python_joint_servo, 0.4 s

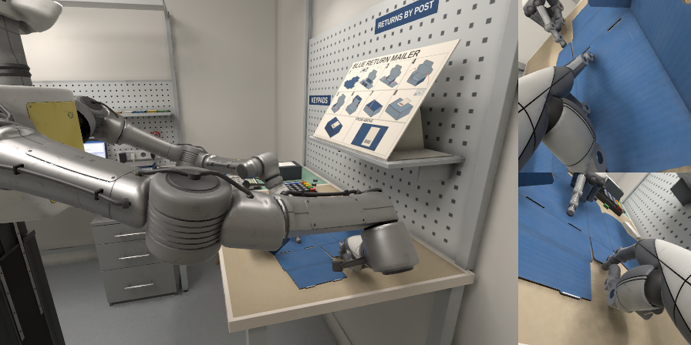R joints 65 40 -63 45 129 -57 -81, 792 -232 -2, 14 22 -96, 24 94 25, 0, tips 27 85 102, 30 114 133, 5 44 70, -11 40 64. L joints 52 30 -54 88 56 -63 -17, 709 51 -9, 17 17 -97, -33 94 11, 104, tips 6 33 122, 47 -161 92, 6 -44 69, -11 -41 63. Torso joints 729. Base. Camera 453 -728 425, 20 94 -28, 98 -21 -2
right.servo_j([1.139, 0.702, -1.098, 0.779, 2.260, -0.997, -1.422])
right.gripper.move(0.000)
right.move_thumb(0.027, 0.085, 0.102)
right.move_index(0.030, 0.114, 0.133)
right.move_middle(0.005, 0.044, 0.070)
right.move_ring(-0.011, 0.040, 0.064)
left.servo_j([0.915, 0.518, -0.935, 1.538, 0.972, -1.096, -0.289])
left.gripper.move(0.104)
left.move_thumb(0.006, 0.033, 0.122)
left.move_index(0.047, -0.161, 0.092)
left.move_middle(0.006, -0.044, 0.069)
left.move_ring(-0.011, -0.041, 0.063)
torso.move(0.729)
base.move(0.000, 0.000, 0.000)

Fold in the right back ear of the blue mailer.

right.servo_j([1.184, 0.742, -1.163, 0.904, 2.231, -0.948, -1.302])
right.move_thumb(0.027, 0.086, 0.102)
right.move_index(0.034, 0.124, 0.129)
right.move_middle(0.005, 0.043, 0.070)
left.servo_j([0.890, 0.517, -0.934, 1.533, 0.964, -1.065, -0.292])
left.move_thumb(0.007, 0.026, 0.126)
left.move_index(0.048, -0.159, 0.096)
left.move_ring(-0.011, -0.041, 0.064)
